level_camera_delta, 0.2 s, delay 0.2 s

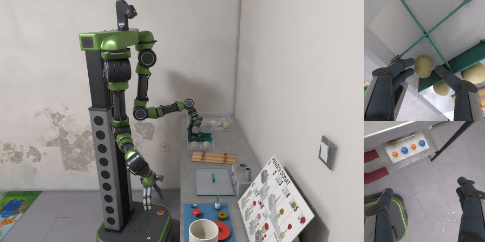R -143 869 1157, 25 91 -34, -37 -24 -90, 126, tips 0 -75 146, 12 74 147, -12 74 147. L 81 823 1856, -5 100 0, 73 4 -68, 41, tips 0 30 146, 12 -27 147, -12 -28 147. Base. Camera 1672, 0 36 93, 100 1 0

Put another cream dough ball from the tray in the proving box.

R500500500i500500500m500500500 L507445510501502498512t500504500i500493500m500494500 B500500500
